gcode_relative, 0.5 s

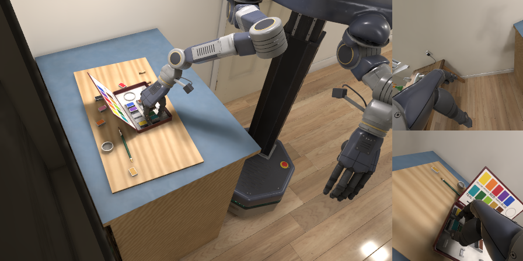R 484 -322 41, 0 0 -100, 90 -44 0, 13, tips 15 27 124, 15 66 125, 6 45 63, -10 43 56, -22 42 51. L 537 282 247, 0 0 -100, -100 0 0, 96, tips 15 12 123, 21 -106 124, 4 -106 125, -13 -107 122, -28 -104 102. Base. Camera 1093 145 877, -58 -28 -76, -51 86 8

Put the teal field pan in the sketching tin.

T1 G91 G1 X0.0 Y0.4 Z-7.8 A0.0 B0.0 C0.2 S0.3
